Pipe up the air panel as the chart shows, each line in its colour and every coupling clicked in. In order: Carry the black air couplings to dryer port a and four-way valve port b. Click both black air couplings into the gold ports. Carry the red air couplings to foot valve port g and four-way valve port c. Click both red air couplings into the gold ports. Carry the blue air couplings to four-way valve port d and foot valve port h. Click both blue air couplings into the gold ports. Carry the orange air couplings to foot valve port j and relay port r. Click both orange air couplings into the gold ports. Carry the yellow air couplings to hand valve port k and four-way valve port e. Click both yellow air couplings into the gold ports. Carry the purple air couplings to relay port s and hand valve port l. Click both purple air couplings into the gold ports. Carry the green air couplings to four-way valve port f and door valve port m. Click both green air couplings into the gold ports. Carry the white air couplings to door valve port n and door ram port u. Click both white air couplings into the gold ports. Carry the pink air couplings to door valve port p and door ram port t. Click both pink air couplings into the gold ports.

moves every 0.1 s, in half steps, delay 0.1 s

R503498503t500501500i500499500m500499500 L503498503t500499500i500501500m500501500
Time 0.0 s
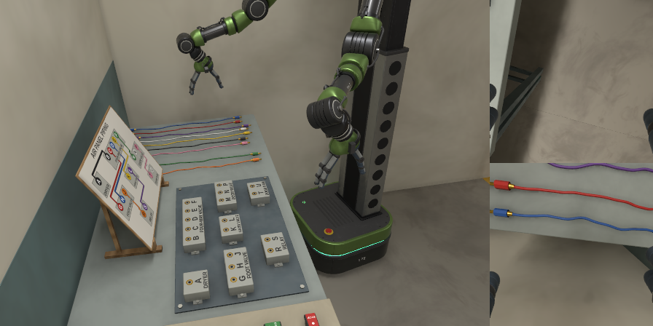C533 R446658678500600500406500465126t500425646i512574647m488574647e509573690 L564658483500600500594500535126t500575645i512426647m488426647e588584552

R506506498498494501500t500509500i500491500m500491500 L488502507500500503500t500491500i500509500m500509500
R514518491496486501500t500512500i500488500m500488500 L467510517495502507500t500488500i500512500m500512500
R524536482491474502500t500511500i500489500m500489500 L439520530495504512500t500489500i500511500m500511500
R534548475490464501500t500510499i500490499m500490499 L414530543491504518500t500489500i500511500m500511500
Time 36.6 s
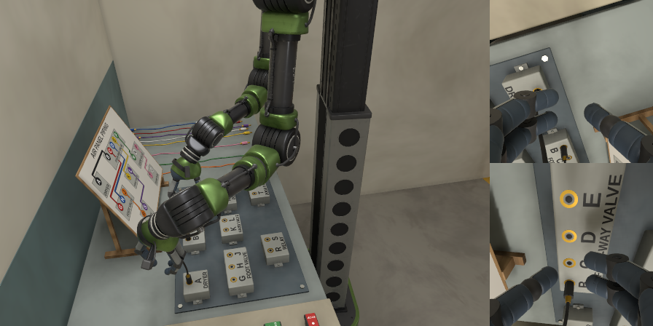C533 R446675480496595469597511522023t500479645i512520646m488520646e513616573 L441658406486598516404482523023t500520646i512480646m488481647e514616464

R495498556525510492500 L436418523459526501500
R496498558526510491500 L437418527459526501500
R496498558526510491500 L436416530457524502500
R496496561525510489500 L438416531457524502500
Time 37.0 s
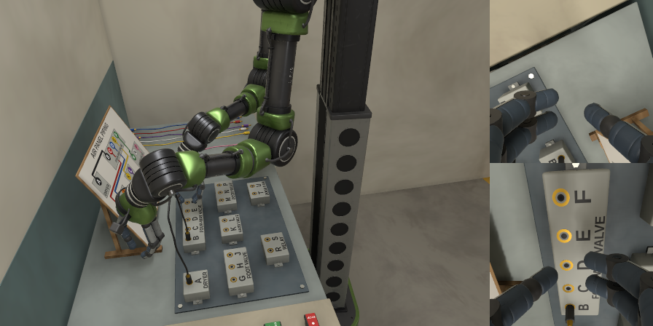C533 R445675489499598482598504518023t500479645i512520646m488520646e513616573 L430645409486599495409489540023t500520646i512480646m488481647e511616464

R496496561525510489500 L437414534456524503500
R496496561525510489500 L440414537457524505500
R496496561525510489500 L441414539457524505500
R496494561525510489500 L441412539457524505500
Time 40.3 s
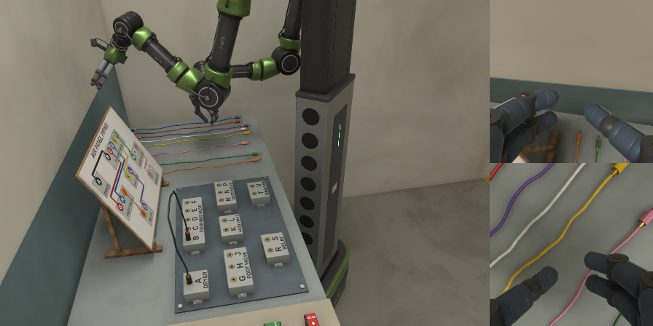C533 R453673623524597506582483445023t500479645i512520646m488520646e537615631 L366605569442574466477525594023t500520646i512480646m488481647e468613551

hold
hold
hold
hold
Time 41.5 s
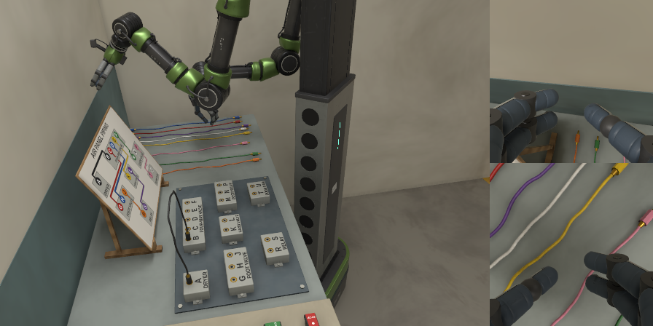C533 R452674623525597507581483444023t500479645i512520646m488520646e536616631 L365606568442574467477524594023t500520646i512480646m488481647e468614551

R501566502e497556500 L503566500e504558499
R501566502e497558500 L503564500e504558499
R501558502e498556501 L503558500e500558500
R503544500e500556500 L503542500e491554502
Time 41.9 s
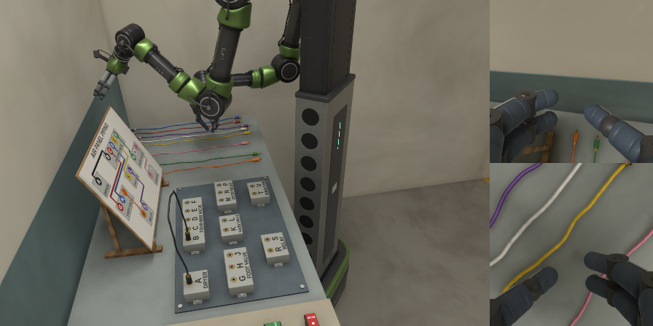C533 R452684623525597507581483444023t500479645i512520646m488520646e536624631 L365616568442574467477525594023t500520646i512480646m488481647e468622551

Re500540500 L503524500e490538503
hold
hold
hold
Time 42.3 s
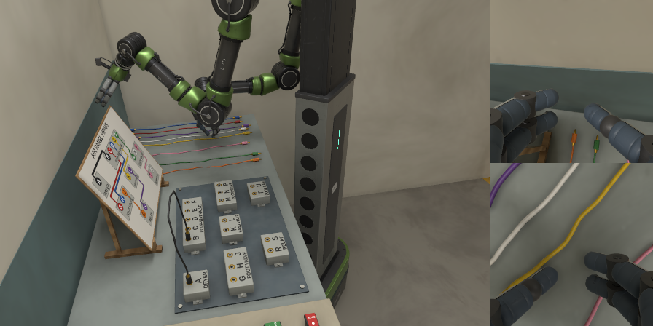C533 R452690623525597507581483444023t500479645i512520646m488520646e537631631 L365622568442574467477525594023t500520646i512480646m488481647e467629551

R504500502 L503502503
R508500509502502496500 L500518521500504503500
R515500521505504491500 L498540544499508506500
R524500535508508485500 L492566572498514510500
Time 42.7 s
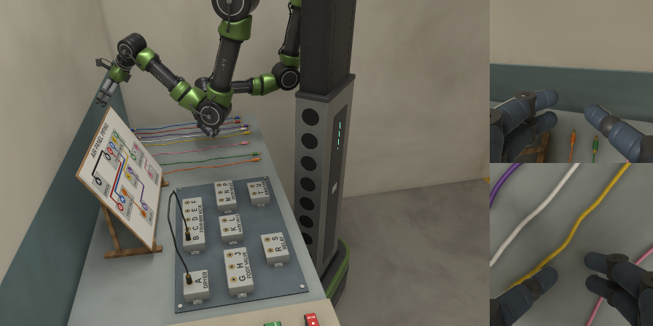C533 R453690623526596507581482444023t500479645i512520646m488520646e537631631 L365623570441574467478524594023t500520646i512480646m488481647e468629551

R531500547510510481500 L489582593497520513500
R536498553512510477500 L489594606496522514500
R539498556514510476500 L487598610496524514500
R539496556512512474500 L489600611497524513500
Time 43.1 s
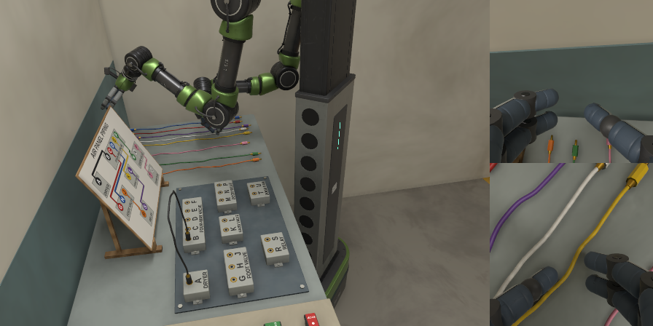C533 R457690631536593511576477439023t500479645i512520646m488520646e536631631 L363636584434569472486525596023t500520646i512480646m488481647e473631552

R540496558514512473500 L488600614497526513500
R542494559514512473500 L487598615497526513500
R543494561514512473500 L485596617496526511500
R546494561513514471500 L485594617498526510500
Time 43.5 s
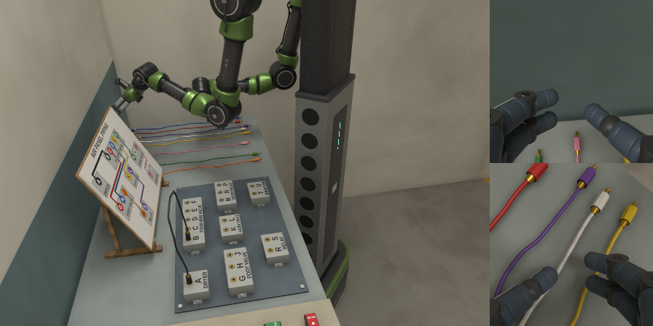C533 R464689640550585514568471432023t500479645i512520646m488520646e534631632 L360652602426564480497527596023t500520646i512480646m488481647e475631554

R544492562513514471500 L487592618496526508500
R547490562514514470500 L484590621496526508500
R548488567516514469500 L482588622495526509500
R553486570514516467500 L478584623493526511500
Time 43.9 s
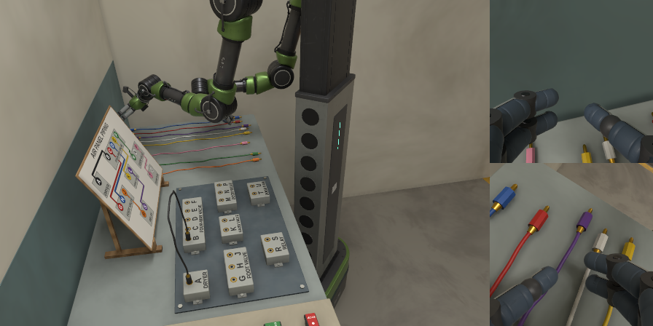C533 R470688649562577515559467426023t500479645i512520646m488520646e532630634 L357665619422561487507529595023t500520646i512480646m488481647e471629559

R556484573515516464500 L476578621493526511500
R555484572514516467500 L479566612492524509500
R548484564513514471500 L482552593494522508500
R538486549510510478500 L487534568494516508500
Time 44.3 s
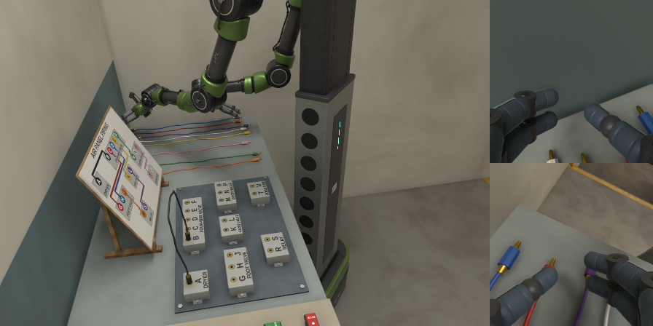C533 R480685661578561514544463418023t500479645i512520646m488520646e530630636 L353680640417555497519534592023t500520646i512480646m488481647e462624570

R527490532507506484500 L492520543495512504500
R517494517 L498508523497506503500
L499502508
R504498502
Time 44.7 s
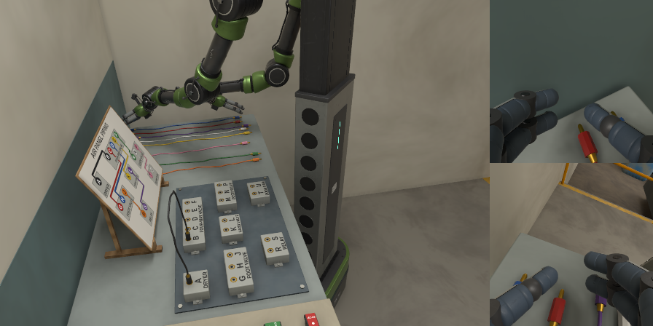C533 R484684667584553513537463415023t500479645i512520646m488520646e529629637 L351683648415553500524537590023t500520646i512480646m488481647e456619577

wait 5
R500500497 L500498497
hold
hold
R502498499
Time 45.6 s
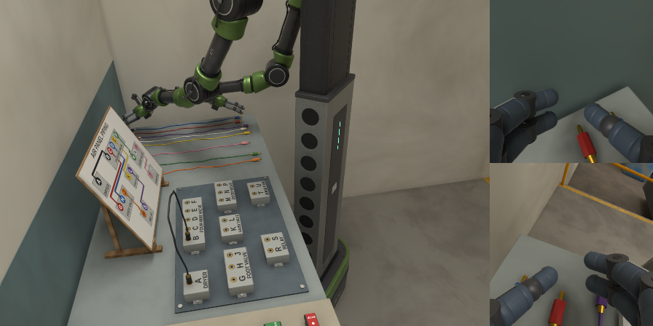C533 R484684667584553513537463415023t500479645i512520646m488520646e528629638 L351683648415553501524538590023t500520646i512480646m488481647e455618577

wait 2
R495504497 L511504501
R485512494 L520512499
R474524491 L528524500
R471534490 L530534501500498500500
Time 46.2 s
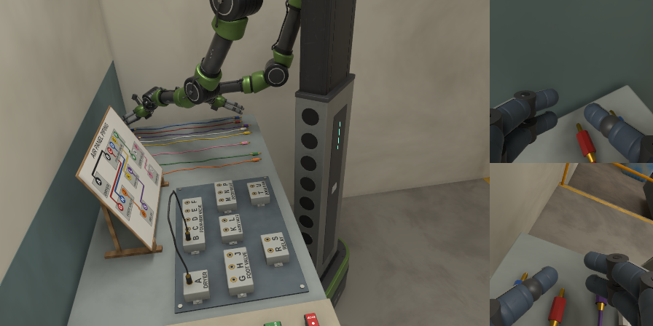C533 R483684666584553513537463415023t500479645i512520646m488520646e527629638 L352684648415553500524537590023t500520646i512480646m488481647e456619577

R475542492 L524542501
R486548496 L517548502
R495546497 L508544501
R499540498 L504538499
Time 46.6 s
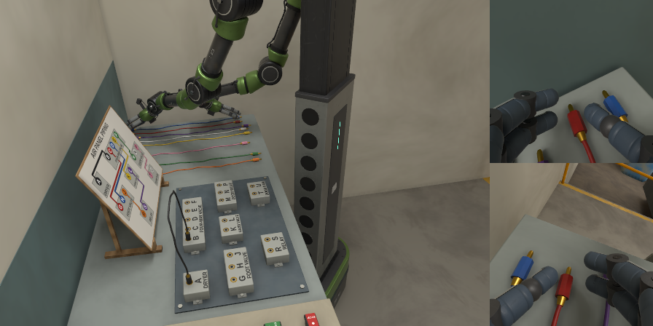C533 R479690665584552514537463415023t500479645i512520646m488520646e521627638 L355691648415553500523537590023t500520646i512480646m488481647e457619578

R502530499498500501500 L503528497
R502520499 L503518497
hold
R503510497t500499501
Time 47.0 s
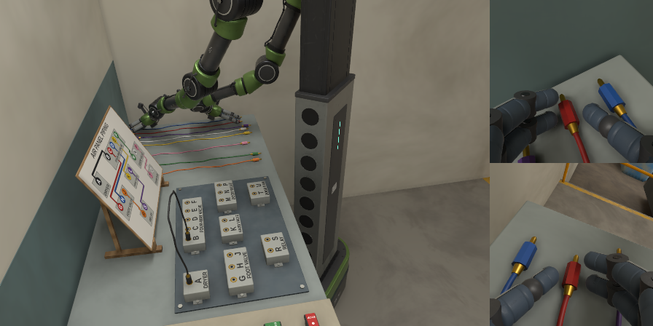C533 R479695665584553514537463415022t500481645i512520646m488520646e518625638 L356695648415553500523537590021t500519645i512480646m488481647e454616581

Lt500503501
Rt500497502
Rt500495502 L503508495499500498500t500504501
Lt500505501
Rt500494502
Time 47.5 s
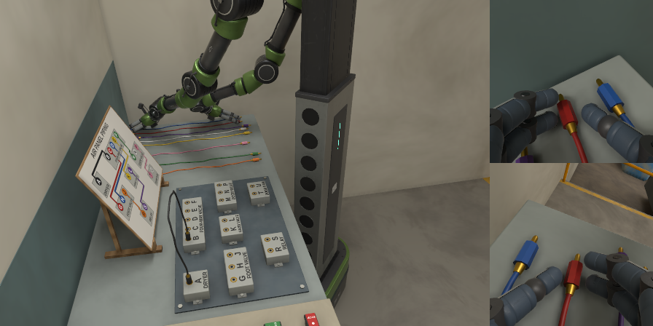C533 R478696666584553514537463415019t500483644i512520646m488520646e517625638 L356695648415552500523537590020t500518645i512480646m488481647e453615582

Rt500493502 Lt500506502
Rt500501501i500495500m500496500 Lt500498501i500504500m500506500
Rt500502501 Lt500497501
Rm500496500 Li500504501m500506500
Rt500502501i500495500m500496500 Lt500496500i500504500m500506499
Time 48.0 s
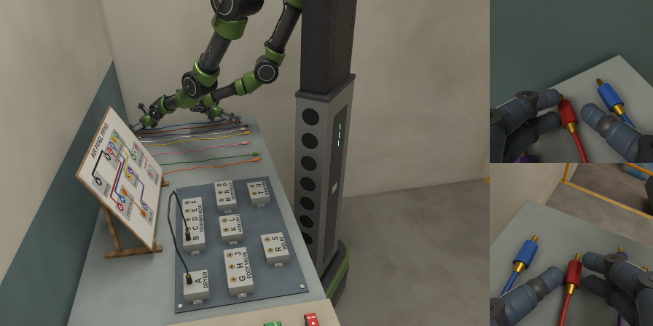C533 R478696665584553514537463415017t500484644i512518647m488518646e517625638 L356695648415552500523537590018t500517645i512482646m488483647e453615582

Rt500502501i500495500m500496500 Lt500497501i500505500m500501500
Rt500499501i500495500m500496500 Lt500502501i500506500
Rt500496501i500495500m500501500 Li500505500
Ri500495500 L503504495i500505500
